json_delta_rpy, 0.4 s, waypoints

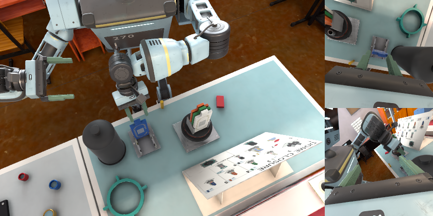R 422 -223 348, -2 97 -23, 95 -5 -31, 110. L 520 -28 201, 33 9 -94, 27 -96 0, 46. Base. Camera 901 32 951, -47 3 -88, 16 99 -5

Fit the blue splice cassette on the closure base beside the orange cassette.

{"right": {"position": {"x": 0.1, "y": 0.5, "z": 0.1}}, "left": {"position": {"x": -0.1, "y": -12.0, "z": -38.3}, "rotation": {"roll": -0.3, "pitch": 0.0, "yaw": -0.8}}}
